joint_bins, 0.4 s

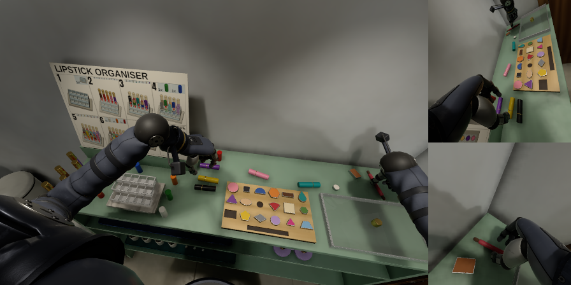R joints 46 29 -45 63 11 -76 96, 684 -358 28, 20 9 -98, 40 -92 0, 15, tips 15 26 124, 15 67 125, 6 44 74, -10 40 66, -21 39 59. L joints 8 43 -11 134 51 -84 3, 409 200 147, 0 0 -100, -78 63 0, 24, tips 15 -20 124, 15 -74 125, 6 -44 74, -10 -40 66, -22 -39 59. Torso joints 753. Base. Camera 121 32 642, 60 27 -75, 41 -91 0

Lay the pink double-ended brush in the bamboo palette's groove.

126 125 127 122 126 133 130 23 128 132 128 128 124 128 128 128 128 128 128 128 128 128 128 128 128 128 128 128 128 128 64 128 128 128 128 128 128 128 128 128 128 128 128 128 128 128 128 128 128 128
